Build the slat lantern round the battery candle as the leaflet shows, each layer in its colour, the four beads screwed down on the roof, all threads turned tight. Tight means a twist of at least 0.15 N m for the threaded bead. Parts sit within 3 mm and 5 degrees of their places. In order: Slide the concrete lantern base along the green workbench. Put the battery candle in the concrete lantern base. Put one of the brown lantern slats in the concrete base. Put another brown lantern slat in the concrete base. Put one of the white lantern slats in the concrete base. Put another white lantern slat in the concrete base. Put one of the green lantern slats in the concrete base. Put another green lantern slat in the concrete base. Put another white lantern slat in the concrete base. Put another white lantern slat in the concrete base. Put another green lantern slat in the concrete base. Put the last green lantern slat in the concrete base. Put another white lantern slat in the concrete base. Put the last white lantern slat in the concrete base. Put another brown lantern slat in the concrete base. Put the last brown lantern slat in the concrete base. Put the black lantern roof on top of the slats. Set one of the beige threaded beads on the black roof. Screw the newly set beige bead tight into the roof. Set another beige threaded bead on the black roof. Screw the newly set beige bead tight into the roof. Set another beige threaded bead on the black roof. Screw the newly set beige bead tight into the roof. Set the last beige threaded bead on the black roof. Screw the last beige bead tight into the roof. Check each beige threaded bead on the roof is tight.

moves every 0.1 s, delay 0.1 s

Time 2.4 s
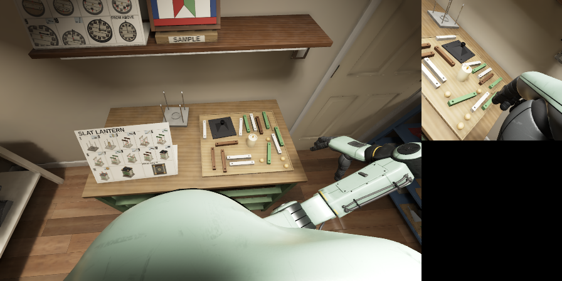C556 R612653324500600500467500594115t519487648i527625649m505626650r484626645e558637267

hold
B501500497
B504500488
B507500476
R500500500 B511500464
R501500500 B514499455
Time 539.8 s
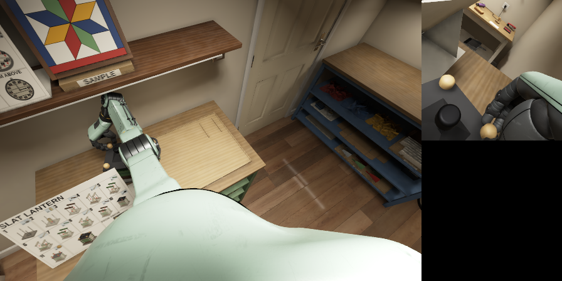C556 R372684363500600500410500457018t519537649i531574650m508575650r487548580e447617310

R501500499500518500500t501509497i499498498m499497498r500500497
R501500499500522500500t501514496i499496498m499495497r500500496
R500500499500527500500
R500500499500531500500t502511497i499495499m500494498r500500497
R500500499500532500500r500500497
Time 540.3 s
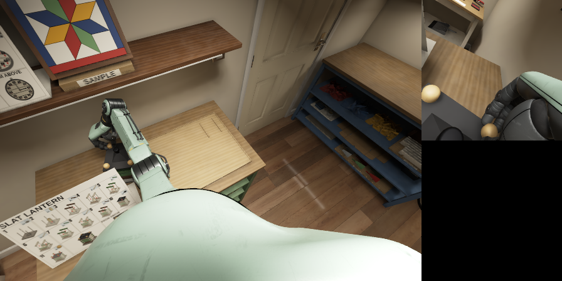C556 R372685362500600500400500498015t518540648i531573650m508575649r487548576e453634297

R499500499501532500500r500500497
R499500499501532500500r500501497
R500500500500532500500r500501497
R500500500500531499500
R500500500501530499500r500501497
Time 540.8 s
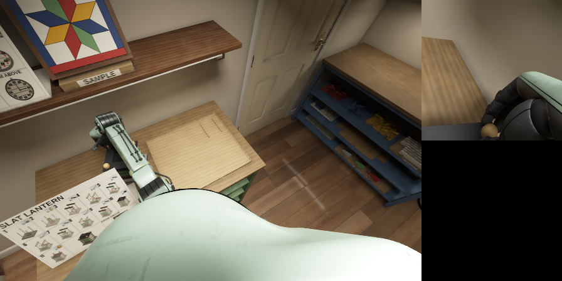C556 R372685362499600499418500557015t519540648i531573650m508574649r487549571e455643285

R500500500501530499500
R500500500500530500500
R500500500500531500500r500502499
R500500500500532499500
R500500500500532499500
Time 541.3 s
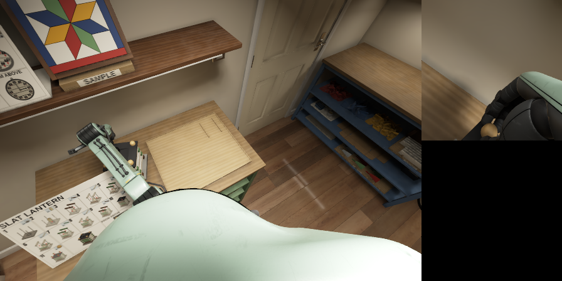C556 R372685362499600499464500593015t519540648i531573650m508574649r487551568e450643280

R500500500500533499500
R500500500500534499500
R500500500500534499500
R500500500500532499500
R500500500500530499500
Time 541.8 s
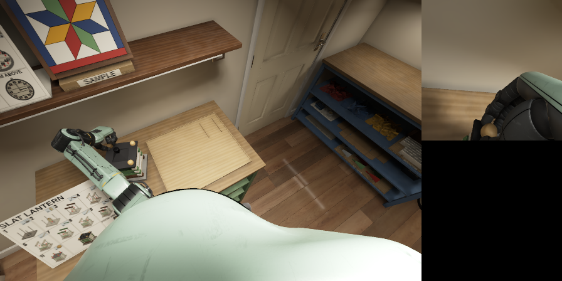C556 R372685362499600500521500598015t519540648i531573650m508574649r487552567e439636281

R501499500500527499500
R501500500500522500500
R501500500500520500500
R501499500499515500500
hold
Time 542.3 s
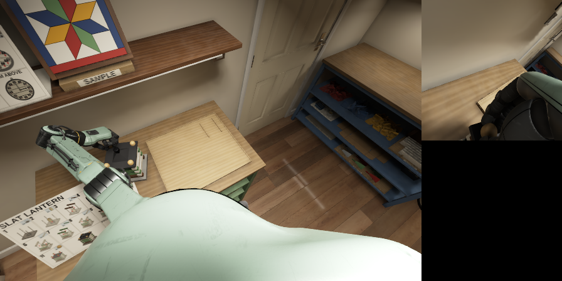C556 R371685362500600500567500574015t520540648i531573650m508574649r487552567e424616288

R501499500500501500500
hold
hold
Rt500505499i500497499m500498499
R501500501500498500500t499500500i500499500m500499500
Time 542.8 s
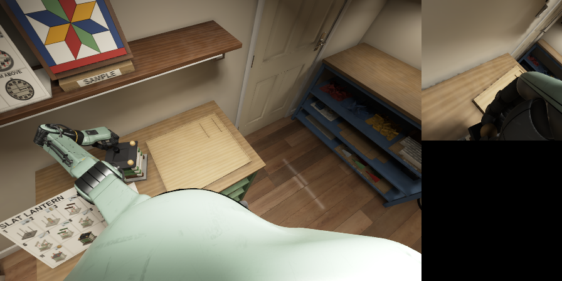C556 R372685362500600500569500572015t520540648i531573650m508574649r487552567e424615289

R501500501500495500500t500499500i500501500m500501500
R501500501500492500500
R501500502500486500500t500500499i500502500m500502500
R500500501500480500500m500502500
R501500500500476500500t500499500i500503500m500503500
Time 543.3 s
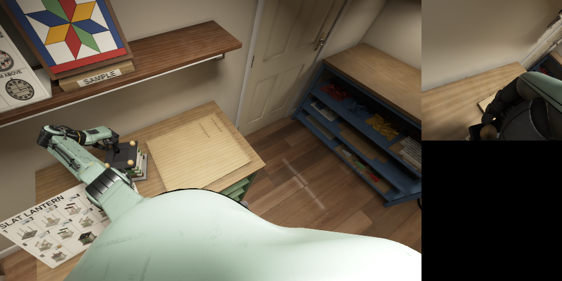C556 R372685362500600500552500586020t520536648i531575650m508576649r487552567e430625285

R501500500500471500500m500501500
R501500500500467500500t499500500
R501500500500466501500
R501500500500465501500
R500500500500466501500r500499501
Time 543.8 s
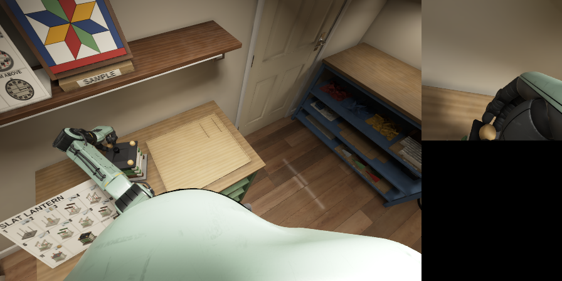C556 R372685362501600500493500600023t520535648i531577650m508577649r487552567e445640280

R500499500500467501500
R500499500500468501500
R500499500500468501500m500501500r500500502
R500500501500469501500t500499500i500501500r500498506
R499500501500470501500r500499506
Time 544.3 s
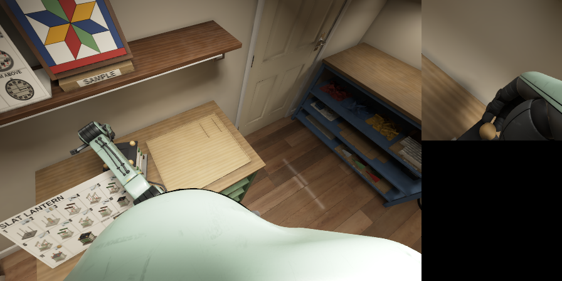C556 R372685362501600501436500577023t519535648i531578650m508577649r487550571e454644282

R499500500499469501500r500499506
R500499500499469501500r500499505
R500499501499469501500
R500499501499468501500
R500499501499467501500r500500501
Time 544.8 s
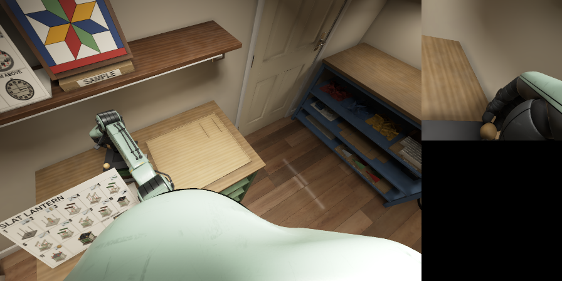C556 R372685363501600500404501528024t520535648i531578650m508578649r487549578e455639292

R499499501500468501500
R499499501500469501500r500500501
R500499500499470500500
R500498501499475500500
R500499501499480500500
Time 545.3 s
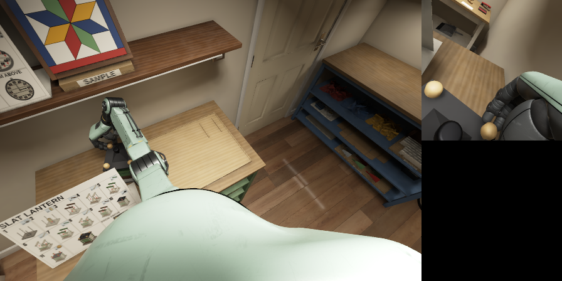C556 R372685363500600501404500471024t520535648i531578650m508578649r487549579e449624306

R500500500499483500500
R499499500500487500500
R500498500500493500500
hold
hold
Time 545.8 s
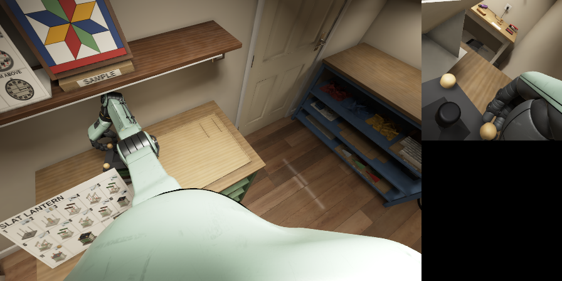C556 R372684363500600500412500452025t520535648i531578650m508578649r487549579e445612313

R500500499500501500500i500499500
R500501499500502500500t500504500i500495500m500496500
R500501498500504500500
R500500498500507500500t500504500i500495500m500496500
R500500499500513500500t500499500i499499500m501500500
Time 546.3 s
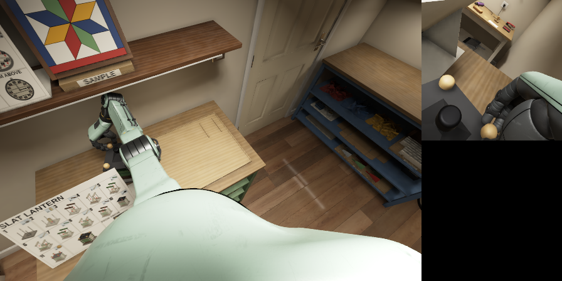C556 R372685362500600500410500457019t519537649i531575650m508575650r487549579e446615311

R500500499500518500500t501505499i499498499m500499499r500500499
R501500499500522500500t501510497i499496498m500496498r500500496
R500500500500527500500t502513496i499495498m499494497
R500500500500531500500t501510497r500500496
R500500500501532500500t501510497i499495499m500493498r500500497
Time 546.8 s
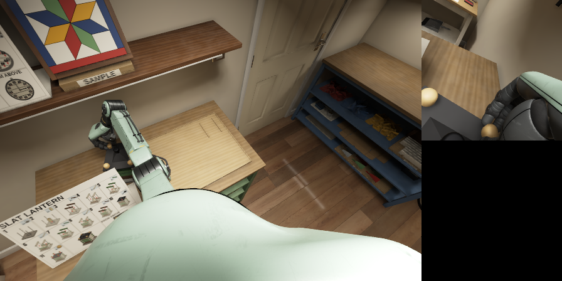C556 R372685362500600499400500504016t520539648i530573649m508575649r487549575e453634297

R500500500501532500500r500500497
R500500500500532500500r500501497
R500500500500532500500r500501497
R500500500501531500500
R501500499501530500500r500501497
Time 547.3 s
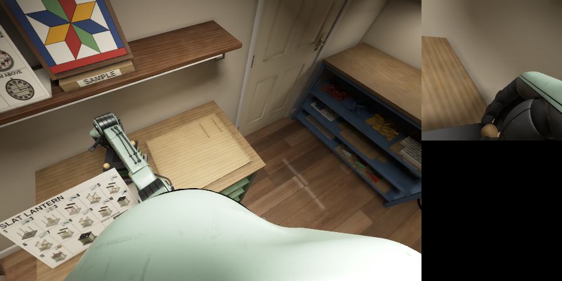C556 R372685362500600500421500561016t520539648i530573650m508575650r487550570e456644285

R501500499500530499500
R501500500500530499500
R501500500500530499500m499493497r500501499
R501500500500531499500
R501500500500532499500
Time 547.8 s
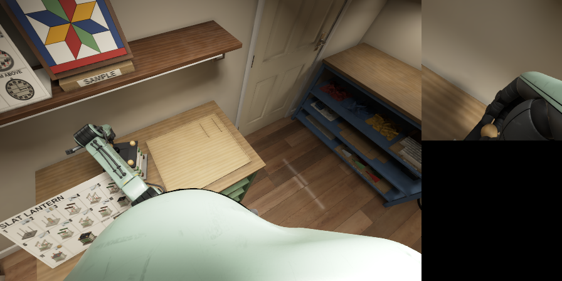C556 R372685362500600500469500595016t520539648i530573650m508575650r487551568e450643279

R501500499500533500500
R501500499500534500500
R501500499500534499500
R501500499499533499500
R501500500499531499500
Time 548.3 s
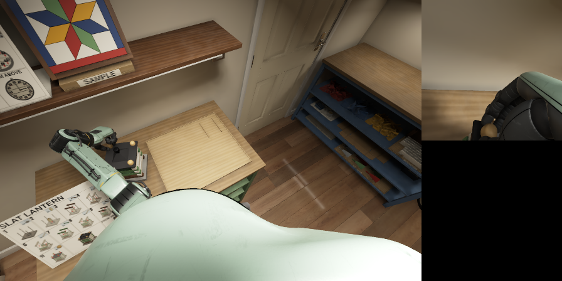C556 R372685362499600500533500595016t521539648i530573650m508574649r487551568e437633282

R501499500499527499500
R501500499500522499500t499510498i500496499
R501500499500520499500
R501499499499515500500
hold
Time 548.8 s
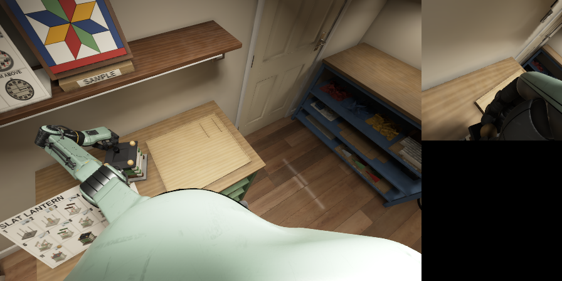C556 R372685362500600501568500573015t520539648i531573650m508573649r487551568e425616288

R501500500499501500500
hold
R501500500500500500500
hold
Rt500505498i499498499m500498499
R501500500500499500500t501500500i500501500m500499500
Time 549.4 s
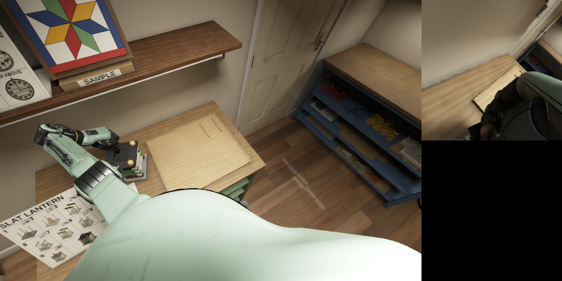C556 R372685362500600500569500572015t519539648i531573650m508573649r487551568e424615289

R501500501500497500500t500499500m500501500
R501500502500494500500i500501500
R500500502500489500500t499500500i500501500m500502500
R500500501500483500500t499500500i500502500m500502500
R501500500500478500500t500498500i500503500m500503500
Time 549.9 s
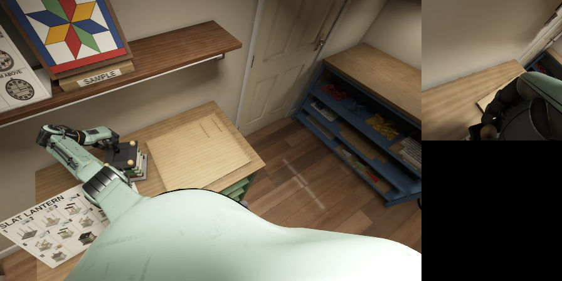C556 R372685363500600500556500583020t519536649i531575650m508575649r487551568e429623286

R502500500500474500500m500502500
R501500500500469501500t500499499m500501500
R500500500500466501500m500499500
R500500500500465501500i500501500r500499503
R500500500500466501500m500501500r500499506
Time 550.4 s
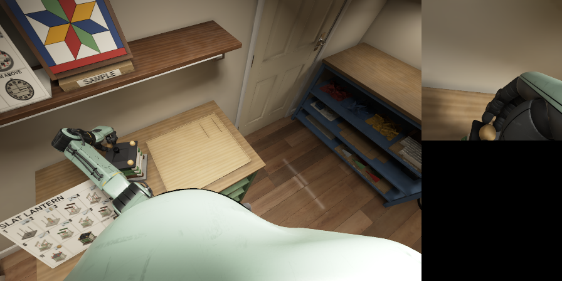C556 R372685363501600500506500600024t520534648i531577650m508577649r487551568e441637281

R500500500500467501500t500500501r500499506
R500500500500467501500i499500500m501501501r500499506
R500500500500468501500r500499505
R500500500500469501500r500499504
R500500501500470501500r500499503
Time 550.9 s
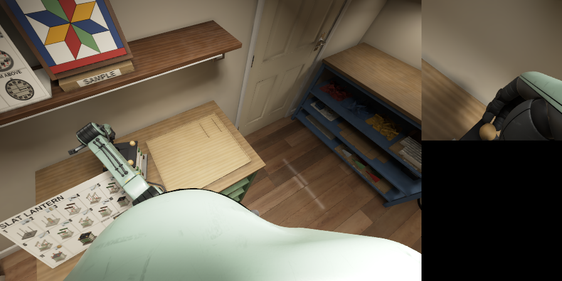C556 R372685362501600501441500580025t520534649i531578650m509578650r487549578e453644281

R500500501499470501500
R500499500499470501500
R500499501499469500500
R500500501499468500500
R500500501499468501500
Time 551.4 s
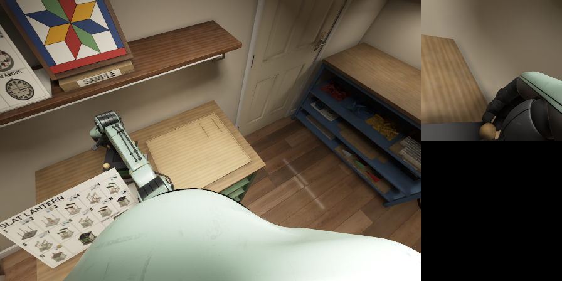C556 R372684363501600501408501539024t520535649i531578650m509578650r487548580e455642288

R500500500499467501500m500501500
R500499500499468500500
R499499500499470500500
R499499501499473500500
R500499500499478500500
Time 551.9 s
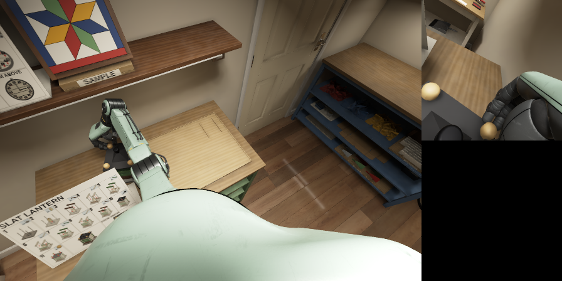C556 R372685363500600501402500480025t520534649i531578650m509579650r487548580e451629302

R500499500499482500500
R500499500499484500500
R500499500500490500500
R500499500500496500500
hold
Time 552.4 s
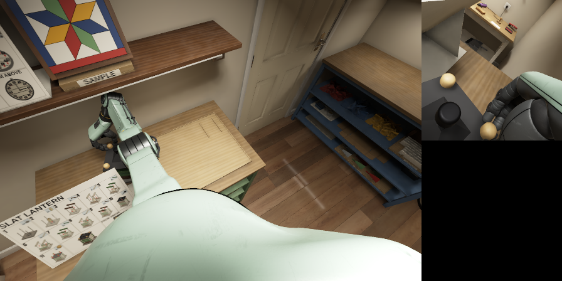C556 R372685363500600500412500453025t520534649i531578650m509579650r487548580e445613312

hold
R501500499500501500500t500502500i500499500m500498500
R500501499500502500500t500506500i500495500m500494500
R500501499500504500500
R500500499500507500500t500505500i500495500m500494500
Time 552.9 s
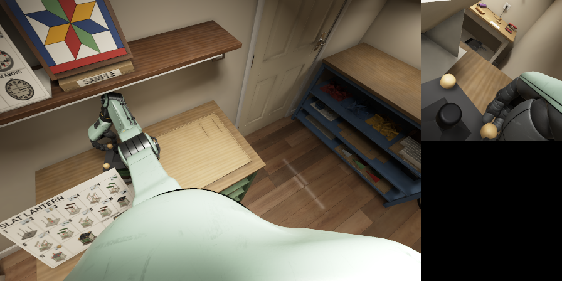C556 R372685363500600500411500455018t520538649i531575650m509575651r487548580e446615311

R500500499500513500500t500504499i500498500m499498499
R500500499500518500500t501509497i499497499m499496498r500500497
R500500499500522500500t502514496i499495498m499495497r500500496
R500500499500527500500t502514496m500494497
R500500499500531500500t502514496i499493498m500493497r500500497
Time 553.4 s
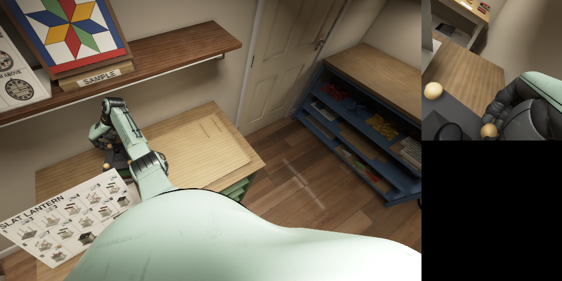C556 R372685362500600500400500491016t519539649i531574650m508574650r487548576e452631300

R500500499500532500500r500500497
R500500499501533500500r500500497
R500500499501532500500r500501497
R500500499501531500500i499493498r500501497
R499500499500531500500
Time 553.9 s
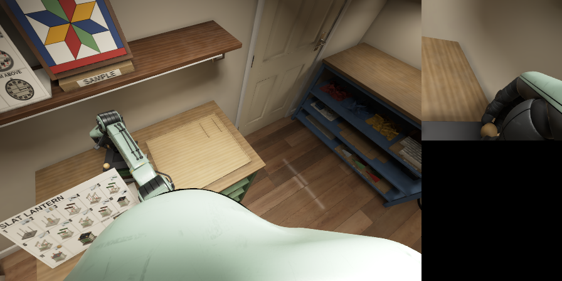C556 R372685362500600500414500551016t519539649i531574650m508574650r487549571e456643287

R499500499500531500500r500501497
R500500499501530499500
R500499499501530499500
R499500499500531499500t502513496r500502499
R499500500500531499500
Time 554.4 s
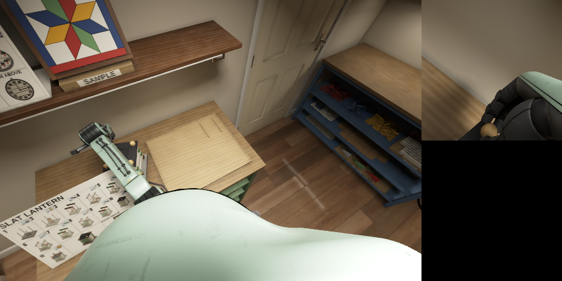C556 R372685362499600500458500591015t519539649i531574650m508574650r487551568e452644280

R500499500500532499500
R500500500500533499500
R499500500500534499500
R500499500500534499500
R500499500500533499500
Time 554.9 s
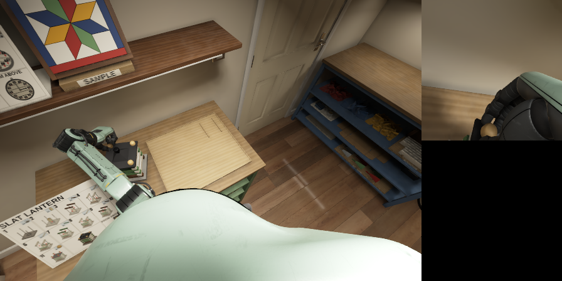C556 R372685362499600500514501599015t520539649i531574650m508573650r487552567e443639280

R500500500500531499500
R500499500500527499500
R500499500500522499500
R500499500500520499500
R500499500499515500500
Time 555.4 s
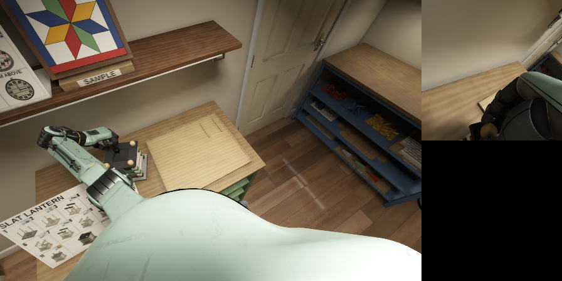C556 R372685362500600501565500576015t520539649i531574650m508573650r487552567e426619287

hold
R501499500500501500500
hold
hold
Rt501507498i499496499m500497499
R501499501500499500500t499500500i500499500m500499500
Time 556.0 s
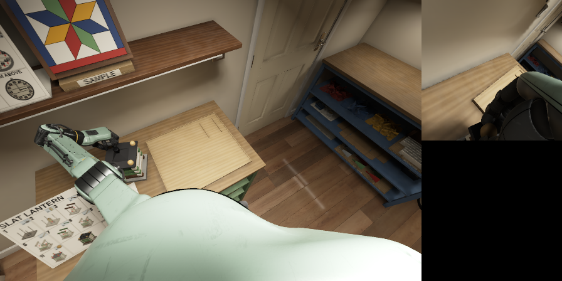C556 R372685362500600500569500572016t520539649i531574650m508573650r487552567e424615289

R501499502500496500500t500499500i500501500m500501500
R501500502500492500500
R500500501500485500500t500500499i500502500m500502500
R500500500500480500500i500502500m500502500
R501500500500477500500t500498500i500503500m500504500
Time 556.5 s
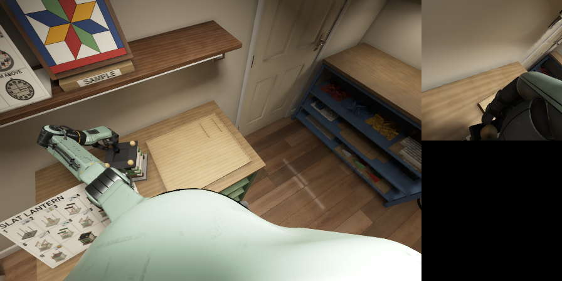C556 R372685363500600500555500583020t520536649i531576650m508575650r487552567e428622287

R501500500500471500500
R501500499500467500500t500498500m500502500
R501500499500466501500
R501500500500466501500r500499502
R500501500500466501500r500498506
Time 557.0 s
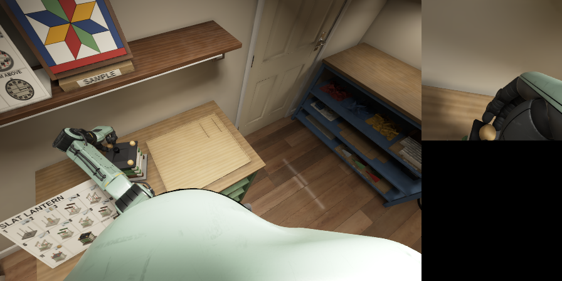C556 R372685362501600500499500600026t520534649i531578650m508578650r487552568e442638280

R500501501500467501500t500501500r500499506
R500500500500468501500r500499507
R500500500500469501500r500499506
R501501500499470501500r500498505
R500500501499470501500
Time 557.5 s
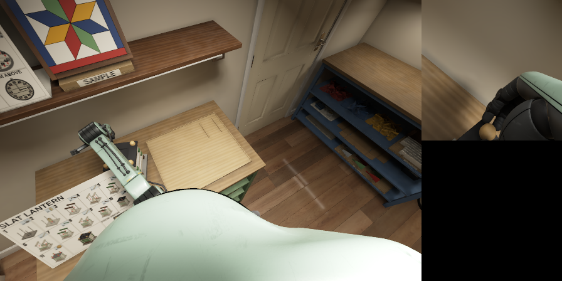C556 R372685362501600501436500577025t520534649i531578650m508578650r487549579e454644282

R500500501499470501500
R500500501499469501500
R500500500499469500500
R500500500499469500500t499499500
R500500500499468501500
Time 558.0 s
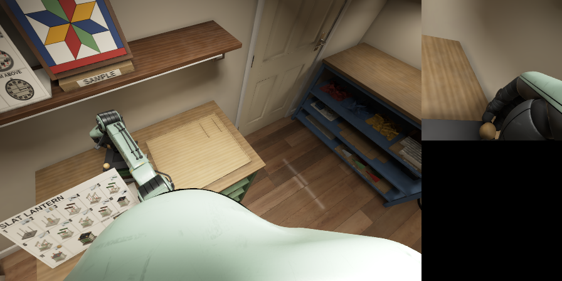C556 R372685363501600501404500528025t520535649i531578650m508578650r487548579e455639292

R499500500499467501500
R499499501499469500500
R500499501499471500500
R500499500498475500500
R500499499499481500500
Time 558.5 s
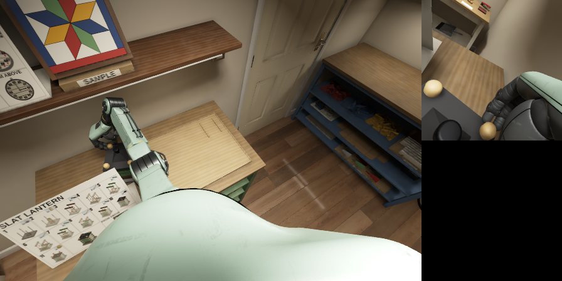C556 R372685363500600500404500471025t520534648i531578650m508578650r487548579e449623306

R500499500500483500500
R500500500500486500500
R500499500499493500500
hold
hold
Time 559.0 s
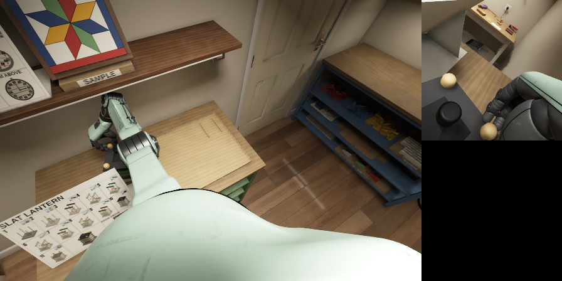C556 R372685363500600500412500452025t519534648i531578650m508578650r487548579e445612313

hold
R500500500500501500500t500502500i500496500m500497500
R500500500500502500500t500504500i500494500m500495500
R500500500500504500500t500504500i500494500m500495500
R500500500500506500500t500504500i500499500m500499500
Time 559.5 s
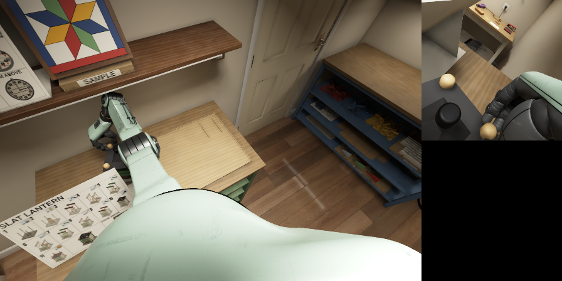C556 R372685363500600500410499456019t520537649i531574651m508575650r487548579e446615311

R501500500500512499500t500501500i499497499m500499499
R501500499500518500500t501506498i499495498m500496498r500500499
R500500499501521500500t501510497i498492498m500493498r500500496
R500500500501525500500t501511497m500493498
R500500500500529500500r500500496
